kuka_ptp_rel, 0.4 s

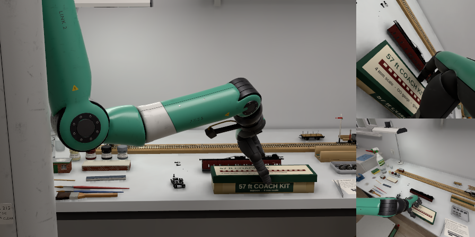R joints 68 4 96 29 -65 -80, 374 -481 52, 1 -41 -91, 100 0 2, 62, tips 21 2 153, 21 114 155, 9 55 83. Camera -833 -239 480, 97 -2 -23, -2 -100 -1

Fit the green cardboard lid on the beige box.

PTP_REL {A1 0.00, A2 0.12, A3 1.64, A4 -0.38, A5 -1.54, A6 0.93}
GRIP(67.5)
SET_thumb({thumb_x 0.0, thumb_y -2.3, thumb_z 0.1})
SET_index({index_x -0.1, index_y 1.6, index_z 0.0})
SET_middle({middle_x 0.0, middle_y 0.1, middle_z 5.0})
